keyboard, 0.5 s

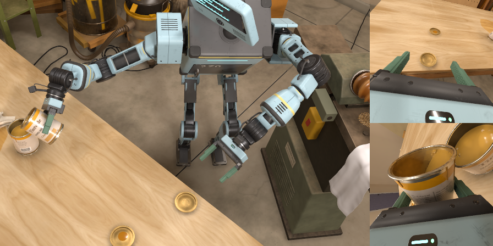R -448 1189 913, -25 54 -80, -45 67 59, 90. L 185 1191 772, -72 44 -54, -59 2 80, 104. Camera 1402, 5 77 63, 100 -7 0

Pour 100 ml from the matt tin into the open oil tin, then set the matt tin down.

R> d13 f18 s2 i3 j16 x9
